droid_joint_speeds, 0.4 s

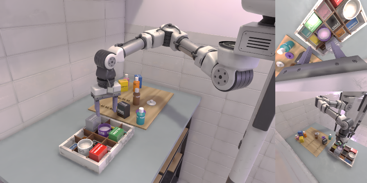R joints 26 103 -96 114 99 -79 -73, 635 226 130, 1 0 -100, 37 93 0, 64. Torso joints 657. Base. Camera 140 711 562, 52 -74 -44, -80 -60 6

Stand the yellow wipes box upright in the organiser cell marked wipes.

[0.45, 0.07, 0.14, -0.12, 0.12, -0.11, -0.49, 0.42, 0.000, 0.000, 0.000, 0.000]
